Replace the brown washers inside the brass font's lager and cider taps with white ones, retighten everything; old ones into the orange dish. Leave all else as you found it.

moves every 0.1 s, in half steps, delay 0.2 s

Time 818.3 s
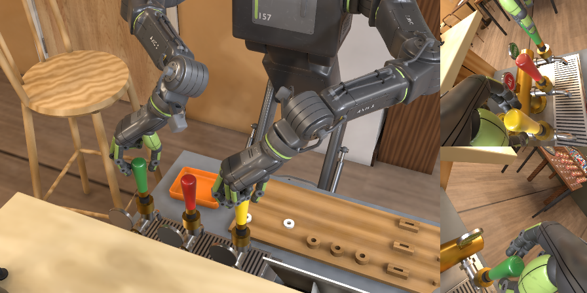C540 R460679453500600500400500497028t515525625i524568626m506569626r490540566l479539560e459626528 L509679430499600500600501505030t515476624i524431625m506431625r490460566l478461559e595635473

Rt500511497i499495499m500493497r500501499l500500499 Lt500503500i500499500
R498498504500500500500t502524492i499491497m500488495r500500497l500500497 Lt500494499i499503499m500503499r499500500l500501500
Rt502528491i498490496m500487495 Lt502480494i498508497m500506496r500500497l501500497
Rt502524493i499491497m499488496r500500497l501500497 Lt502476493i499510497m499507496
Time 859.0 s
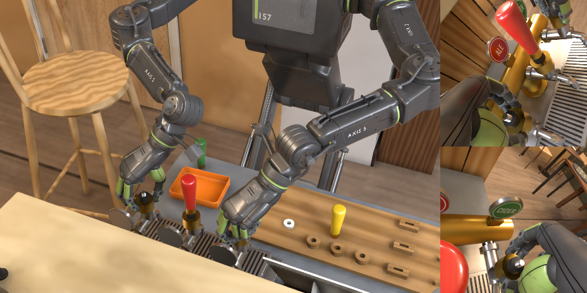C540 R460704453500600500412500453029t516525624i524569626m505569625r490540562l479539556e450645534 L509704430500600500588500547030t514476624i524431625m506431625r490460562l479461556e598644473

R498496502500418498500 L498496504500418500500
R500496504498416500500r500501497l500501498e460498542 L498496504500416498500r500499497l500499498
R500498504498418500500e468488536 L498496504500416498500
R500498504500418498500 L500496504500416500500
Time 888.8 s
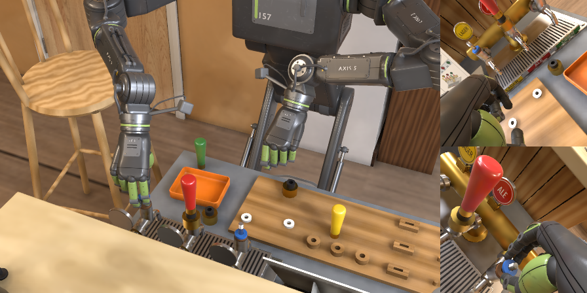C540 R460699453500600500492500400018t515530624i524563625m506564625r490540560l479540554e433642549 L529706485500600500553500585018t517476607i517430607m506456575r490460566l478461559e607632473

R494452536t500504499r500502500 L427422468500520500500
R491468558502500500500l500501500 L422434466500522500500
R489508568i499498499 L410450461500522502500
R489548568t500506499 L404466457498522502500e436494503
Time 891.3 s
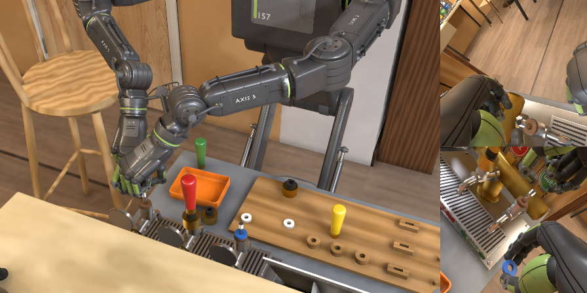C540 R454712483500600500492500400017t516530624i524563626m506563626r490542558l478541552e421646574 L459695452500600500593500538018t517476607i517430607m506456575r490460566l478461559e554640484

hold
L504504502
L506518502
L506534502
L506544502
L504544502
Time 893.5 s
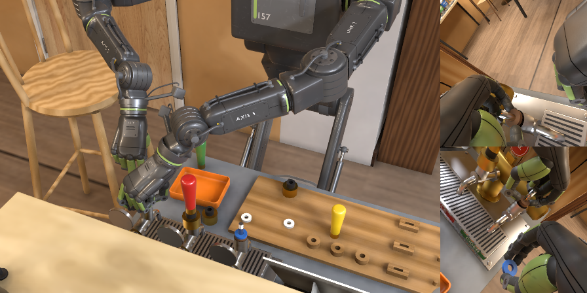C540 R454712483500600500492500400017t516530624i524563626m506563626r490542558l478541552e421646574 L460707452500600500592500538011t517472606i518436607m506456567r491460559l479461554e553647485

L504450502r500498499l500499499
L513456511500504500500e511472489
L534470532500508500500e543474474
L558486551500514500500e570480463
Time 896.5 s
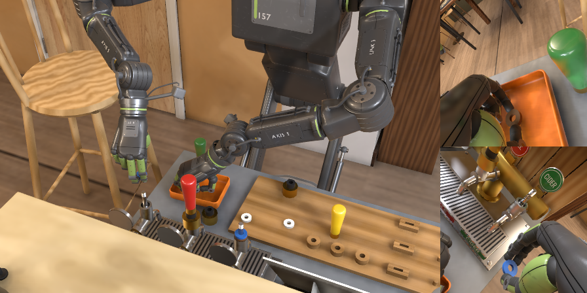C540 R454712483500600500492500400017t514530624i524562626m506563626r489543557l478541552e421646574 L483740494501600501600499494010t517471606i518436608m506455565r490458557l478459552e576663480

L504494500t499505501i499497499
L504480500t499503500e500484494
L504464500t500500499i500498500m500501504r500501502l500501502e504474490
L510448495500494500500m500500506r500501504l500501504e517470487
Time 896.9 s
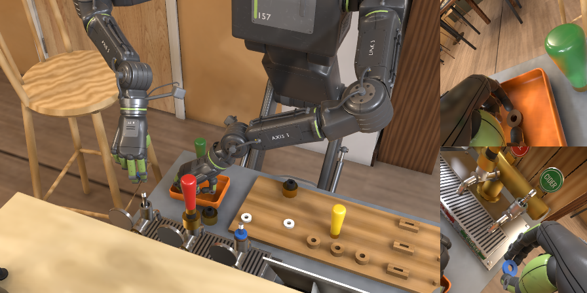C540 R454712483500600500492500400017t514530624i524562626m506563626r489543557l478541552e421646574 L483741494500600500600500494015t517474607i517433608m506455565r490458557l478459552e576663480

L521442487500486500500t501501500i500498500m500500506l500501503e529472485
Rt501508498i500497499 L537458474500476500500m500500505l501502503e543484486
L552482463500468500500t500501500m500501504r500500502l501501503
L556494457500466500500l501501503
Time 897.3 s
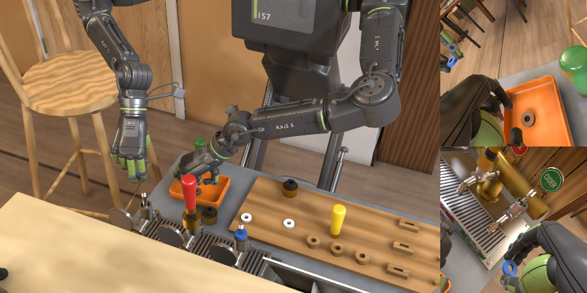C540 R454712483500600500492500400017t514530624i524562626m506563626r489543557l478541552e421646574 L485732492500600500600500499017t517475606i517431608m506456570r490459561l478460555e580657477

L556496457500464500500r500500502
L558496457500464500500r500500502l500500502
L558494457500464500500r500500502
L558494457500464500500
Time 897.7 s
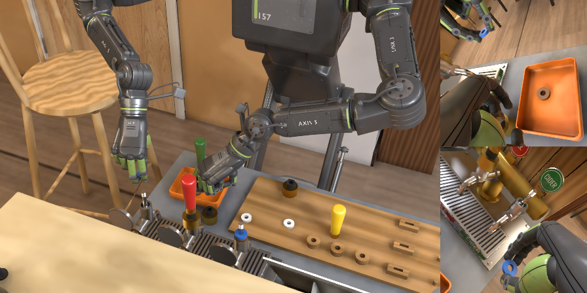C540 R454712483500600500492500400017t515530624i524562625m506563626r489543557l478541552e421646574 L497729483500600500597500524018t517476606i517430608m506457574r490459563l479462558e593659476

L556496457500464500500r500501501e544500504
L548504464500470498500r500501501
L537510472500476498500
L521518485500486500500
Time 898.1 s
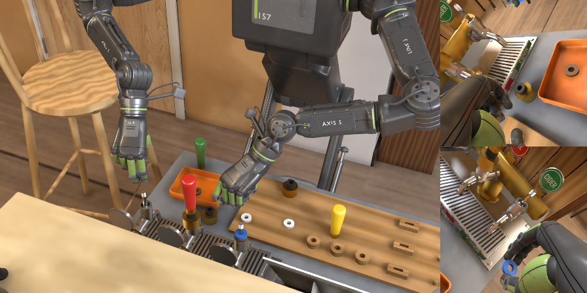C540 R454712483500600500492500400017t515530624i524562625m506563626r489543557l478541552e421646574 L509728474499600500587500550018t517476606i517430608m506457574r490459565l479461560e605660477

L508522496
L502516502
Rt502508498i499497499
hold
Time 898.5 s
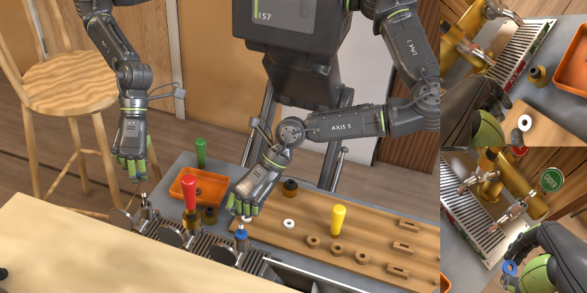C540 R454712483500600500492500400017t515530624i524562625m506563626r489543557l478541552e421646574 L515732470500600501580500560018t517476606i517430608m506457574r490460566l479461560e608663478

hold
hold
hold
L500498500
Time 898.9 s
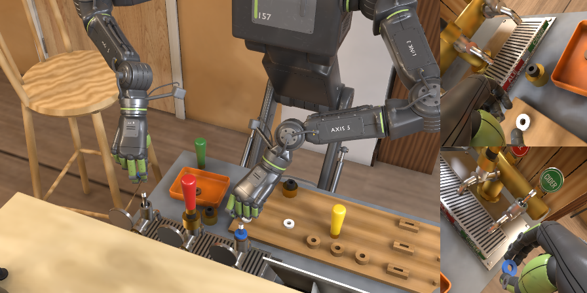C540 R454712483500600500492500400017t516530624i524562625m506563626r489543557l478541552e421646574 L514733470500600500580500560018t517476606i517430608m506457574r490460566l479461560e608663478

L498498500
hold
L502498502
hold
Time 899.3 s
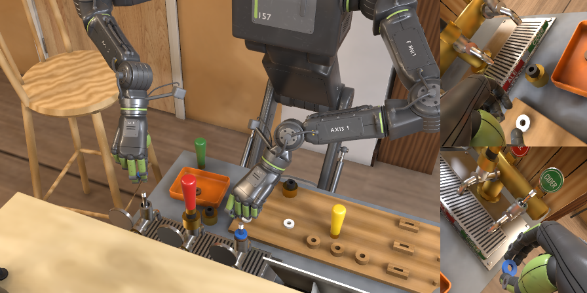C540 R454712483500600500492500400017t516530624i524562625m506563626r489543557l478541552e421646574 L514733470500600500580500559018t517476606i517430608m506457574r490460566l479461560e608663478

L502500502
L502508502
L502518502
Rt499508498 L502524500
L502524500
L502520502
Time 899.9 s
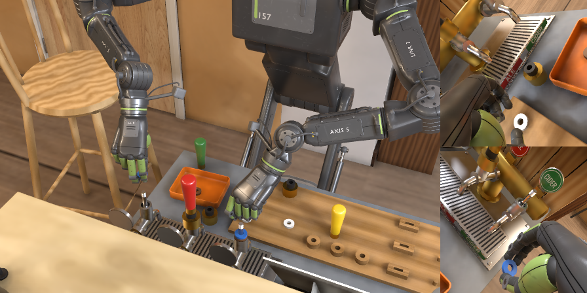C540 R454712483500600500492500400017t516530624i524562625m506563626r489543557l478541552e421646574 L514735470500600501580500560018t517476606i517430608m506457574r490460566l479461560e608664479

L502516502t501494500i501506500
Lt500495500i500501499
Lt500497499i500503499m500500498r500500498l500499498
Lt500498499i500503499m500500497r500500497l501500497
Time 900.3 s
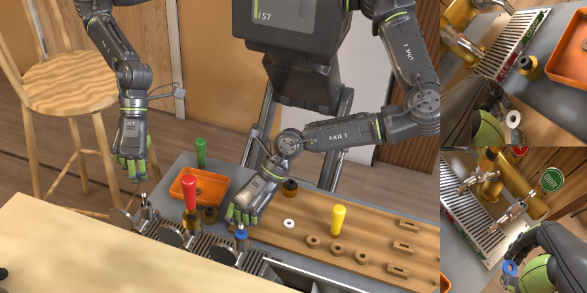C540 R454712483500600500492500400017t515530624i524562625m506563626r489543557l478541552e421646574 L514740470500600500580500559016t517475606i517431608m506457574r490460566l479461560e607667480

Lm500500497r500500497l501500497
Lm500500497r500500497l501499497
Lt500498500i500503500m500500497r500500497l501500498
Lm500500497r500500497l500500498
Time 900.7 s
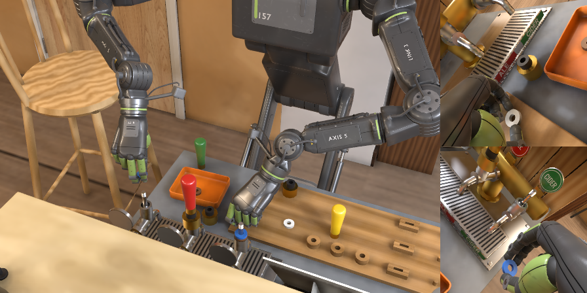C540 R454712483500600500492500400017t515530624i524562625m506563626r489543557l478541552e421646574 L514740470500600500580500559011t517471606i517434607m506457571r490460563l479461557e607667480

Lt500497499m500500497r500499497l500500498
L502500500i501504499m500500497
Lt501497499l500499499
L502494500m500499498r499499499l500499499
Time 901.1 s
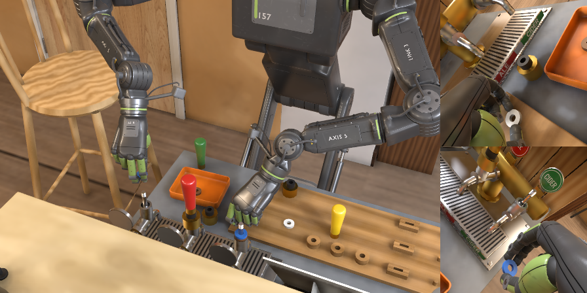C540 R454712483500600500492500400017t515530624i524562625m506563626r489543557l478541552e421646574 L514740470500600500580500559010t517470606i517435607m506457567r490460559l479461554e607667480

L502486502
L502476502t500496499r500499499l500499499
L500462500e500474490
L496436498498502500500
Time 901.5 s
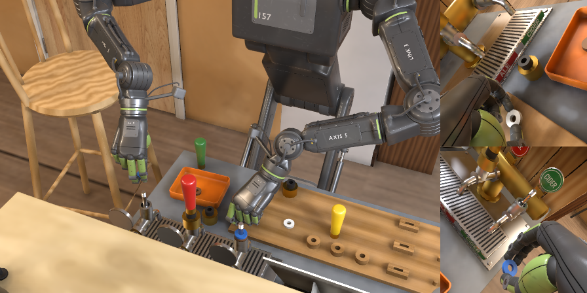C540 R454712483500600500492500400017t515530624i524562625m506563626r489543557l478541552e421646574 L514739470500600501580500560010t518471606i518436607m506456565r490458558l479460553e607667480

L492414500500504500500
L486400497500506500500
L482394495500508500500
L478392495500508500500e483438485
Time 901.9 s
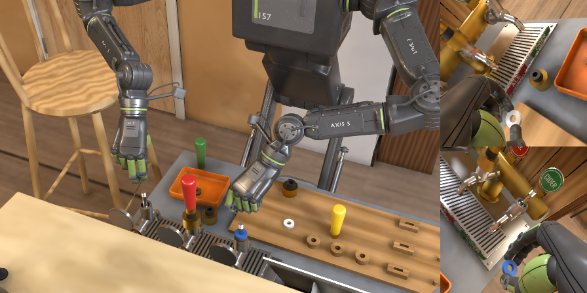C540 R454712483500600500492500400017t515530624i524562625m506563626r489543557l478541552e421646574 L513727469500600500581500558010t517470606i518436607m506456565r490458557l478459552e608659477

L476394497500508498500e477438487
L460402498500508500500e467442488
L442416501500510500500e446452491
L420440506500510500500
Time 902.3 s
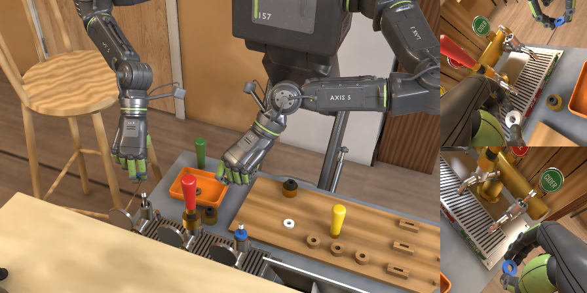C540 R454712483500600500492500400017t515530624i524562625m506563626r489543557l478541552e421646574 L508703468500600500584500554010t517470606i518436607m506456565r490458557l478459552e605646474

L403464509500510500500
L398486507500508500500
L396494497500508502500
L403498477500508502500
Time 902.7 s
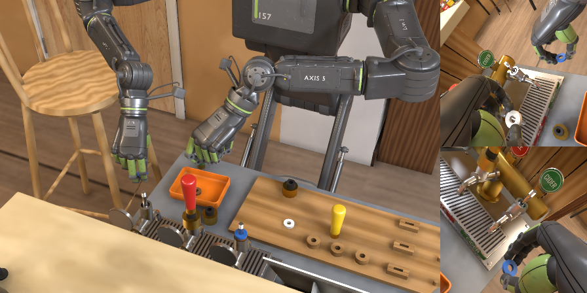C540 R454712483500600500492500400017t515530624i524562625m506563626r489543557l478541552e421646574 L491690469500600500588500547010t517470606i518436607m506456565r490458557l478459552e589639473

L412498454498508502500
L427498438498508502500
L443500437498506502500
L462500450498504502500
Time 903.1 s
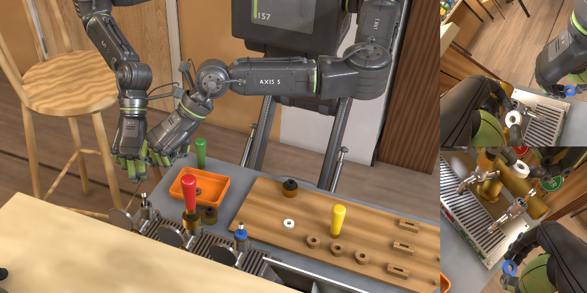C540 R454712483500600500492500400017t515530624i524562625m506563626r489543557l478541552e421646574 L469690463501600501591499541010t517470606i518436607m506456565r490458557l478459552e568641477

L480500469t502496498
L493498484
Rt501508498
hold
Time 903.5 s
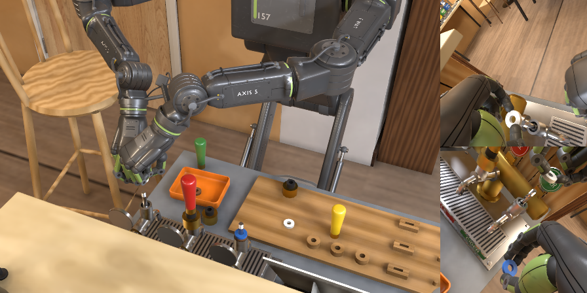C540 R454712483500600500492500400017t515530624i524562625m506563626r489543557l478541552e421646574 L459690453500600501593499538009t517470606i518436607m506456565r490458557l478459552e555642484

hold
hold
L504498502
L504504502500500498500
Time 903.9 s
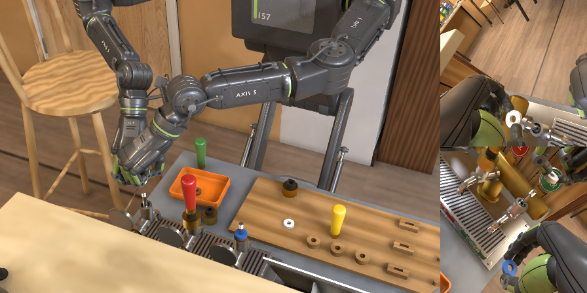C540 R454712483500600500492500400017t516530624i524562625m506563626r489543557l478541552e421646574 L459690452500600500592500538009t518470606i518436607m506456565r490458557l478459552e554642484

L504516502502500494500
L504526502502500492500
L502528502502500490500
L504526502502500492500
L504518504
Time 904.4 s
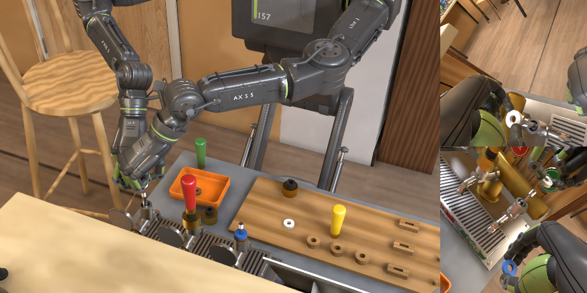C540 R454712483500600500492500400017t516530624i524562625m506563626r489543557l478541552e421646574 L459693452504600501592496538009t518470606i518436607m506456565r490458557l478459552e552643486

L504510502
L504508502
L504506502
hold
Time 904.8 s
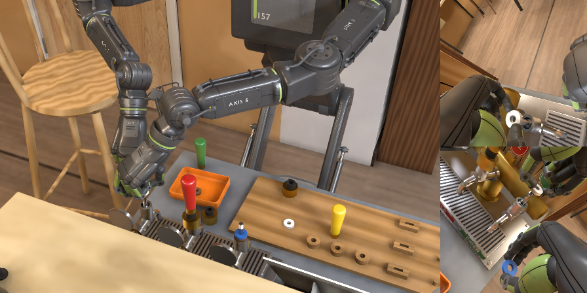C540 R454712483500600500492500400017t516530624i524562625m506563626r489543557l478541552e421646574 L459698452508600503592492538009t518470606i518436607m506456565r490458557l478459552e549645488

hold
hold
hold
hold
L506496502
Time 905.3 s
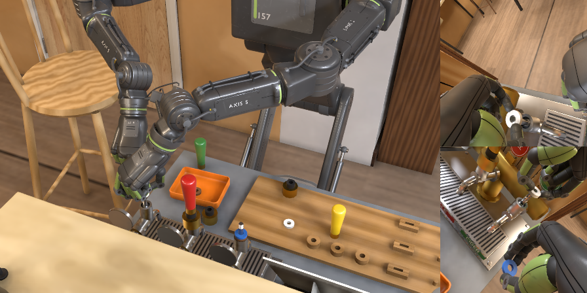C540 R454712483500600500492500400017t516530624i524562625m506563626r489543557l478541552e421646574 L459699452508600503592492538009t518470606i518436607m506456565r490458557l478459552e549646488

hold
hold
hold
L504506500
L504518502e492506506
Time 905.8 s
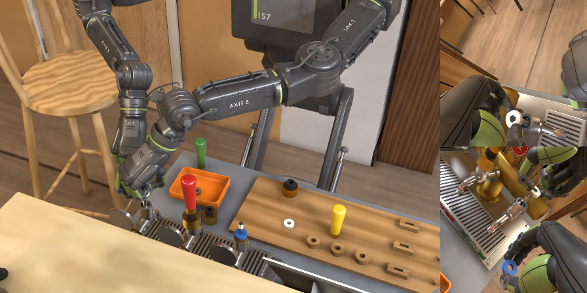C540 R454712483500600500492500400017t516530624i524562625m506563626r489543557l478541552e421646574 L460699452507600502592492538009t518470606i518436607m506456565r490458557l478459552e549646488

L504526502e494510508
L504528502e492512508
L504526502
L504518502t500497499
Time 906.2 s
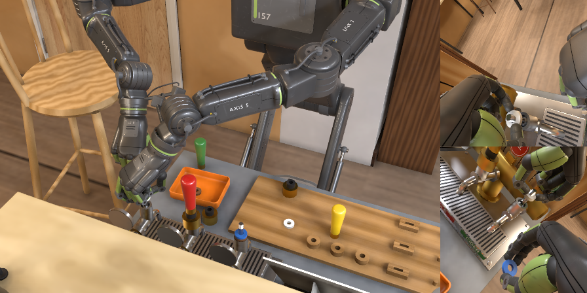C540 R454712483500600500492500400017t516530624i524562625m506563626r489543557l478541552e421646574 L460703452508600502592492538009t518470606i518436607m506456565r490458557l478459552e549647488

L504508502t500499500i500501500
Lt500501500i500499500
Lt500504500i500497500
L504494502t500506501i500495500
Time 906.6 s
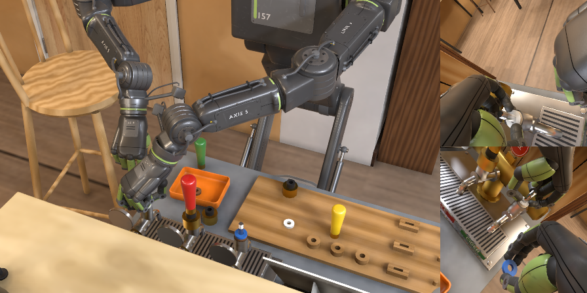C540 R454712483500600500492500400017t516530624i524562625m506563626r489543557l478541552e421646574 L460708452507600503592492538009t518470606i518436607m506456564r490458557l478459552e548649489

L504480502498500502500t499505500i499496500m500500502r500500501l500501501
L506464502498500506500m500501505r500500502
L506448500498500510500m500501507r500503504l501503503
L506436502497500512500m500500506r500502506l501501505
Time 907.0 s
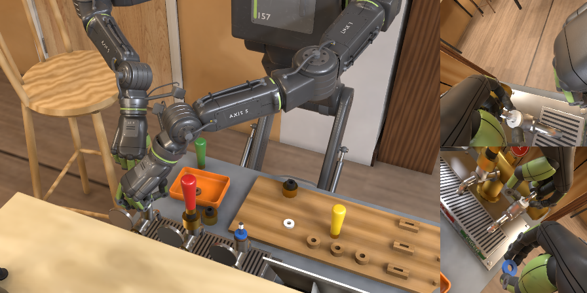C540 R454712483500600500492500400017t516530624i524562625m506563626r489543557l478541552e421646574 L460706452507600502592493538017t518475607i518431607m506456565r490458558l478459552e549648488

L508420502m500500504
R502496500 L514410505r500499503
R504486490 L528408507m500500502r500500502l500500502
R507470476e503498488 L548418508m500500501e549456474
